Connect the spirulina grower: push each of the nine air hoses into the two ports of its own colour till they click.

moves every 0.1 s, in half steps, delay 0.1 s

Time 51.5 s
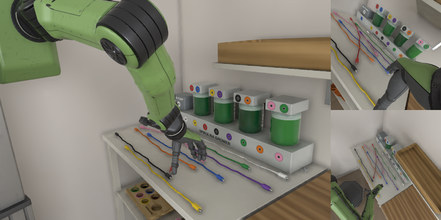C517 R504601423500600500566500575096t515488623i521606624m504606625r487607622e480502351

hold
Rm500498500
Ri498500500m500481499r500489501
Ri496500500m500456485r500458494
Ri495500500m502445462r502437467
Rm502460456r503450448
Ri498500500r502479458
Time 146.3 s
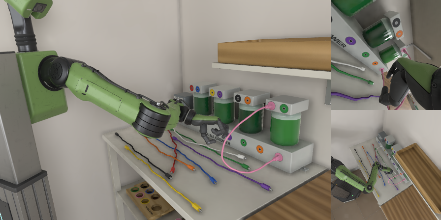C517 R541605471539582457592462511014t517526606i517567608m507544574r490540566e480561418

hold
hold
E506499
R500500500 E527496
E559491
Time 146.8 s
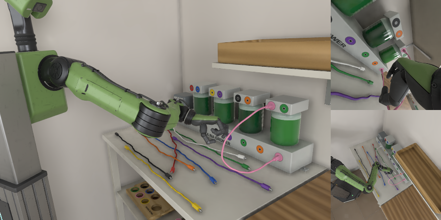C517 R541605471539582457592462510014t517526606i517567608m507544574r490540566e480561417

E590486
E607483
E604483
E580487
hold
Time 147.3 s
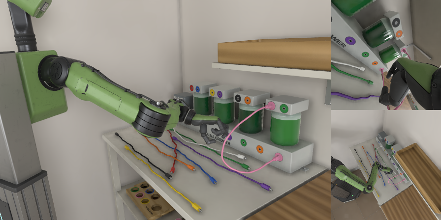C517 R541605471539582457592462510014t517526606i517567608m507544574r490540566e480561417

hold
hold
hold
hold
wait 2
R512508503493492506500
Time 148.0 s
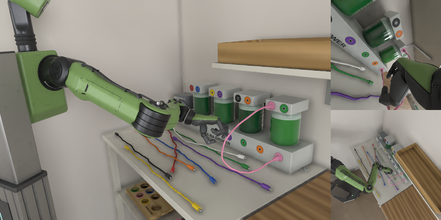C517 R541605471539582457592462510014t517526606i517567608m507544574r490540566e480561417

R527518507485484511500
R541528510477474514500
R550532514472468516500
R553532518468464515500
R553528519469460513500
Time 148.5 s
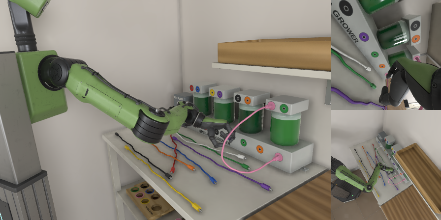C517 R550611473539577450591477535014t517526606i517567608m507544574r490540566e479566420

R552522521470460509500
R547516522472462506500
R539512520478468502500
R528508516485476500500
R516502509492488499500
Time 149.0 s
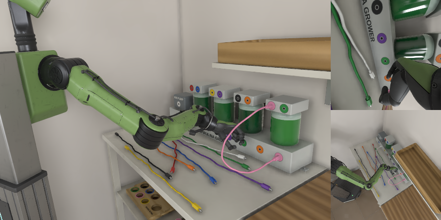C517 R563616478551567446576495565014t517526606i517567608m507544574r490540566e478574428

hold
hold
R498500499500500500500
Rt500496500i499504500
R492508503494498504500t499487502i498512502
R484514508489496506500t498484510i498520514
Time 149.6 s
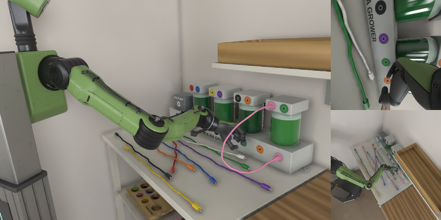C517 R564616478553565446573497568017t517524606i517570608m507544574r490540566e478575429

R479518509486494507500t499483516i499516517
R479518509488496508500t501489514
R486524507493500508500i500503504
R496530505499504508500t500499502
R501530503503506508500t500499501
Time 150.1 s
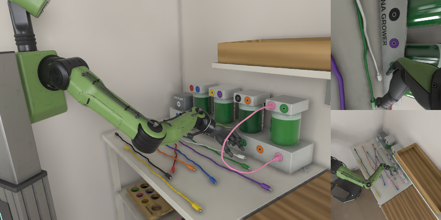C517 R560622480550564441571508570047t517504624i515590625m507544574r490540566e476579432

R499522502502506505500
R499514502503504503500t499498500
R500508500
R500504500
hold
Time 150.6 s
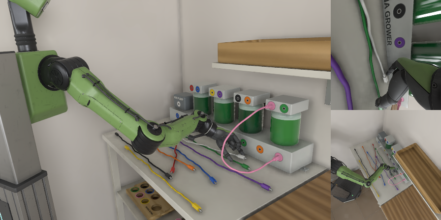C517 R560626481545567441573509567049t516503624i515590625m507544574r490540566e475582436

R494500498
R492500494500502500500
R490498492
R490498492498502499500
R492500493
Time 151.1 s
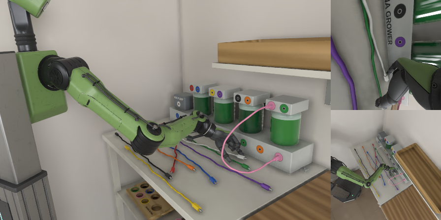C517 R558627479545567441574509566049t515503624i515590625m507544574r490540566e474582434

R492500493
R490500492500502500500
R490500492
R490500492
R492500493498500499500
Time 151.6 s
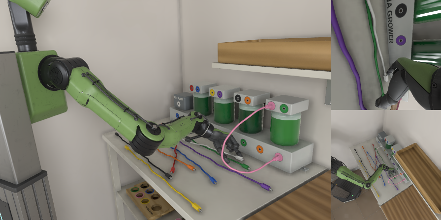C517 R556627477544566440575510565049t515503624i515591625m507544574r490540566e474581432

R495500496
R498498499
R501490503
R507482505499498497500
R513478505502498494500
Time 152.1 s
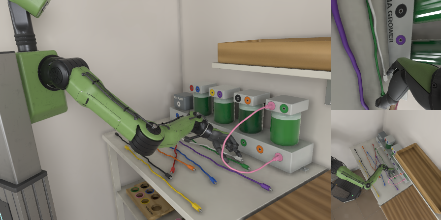C517 R555625477545565439575510565049t515503624i515590625m507544574r490540566e474580430

R520478504505498493500t500502499i500497496
R530472501508498490500t501507494i501488483
R536468502511498489500t501512485i501489483
R532470500510500491500t500510484i501491488
R522476500507500492500t500509488i501490497
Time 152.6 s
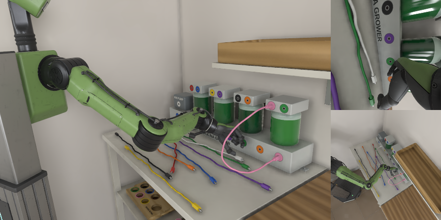C517 R563618477551565444574500567032t517513614i516578609m507544574r490540566e477576429

R511486500t501510495i501493500
Rt501510499i501495500
Rt500503500i500497500
hold
Rt500499500
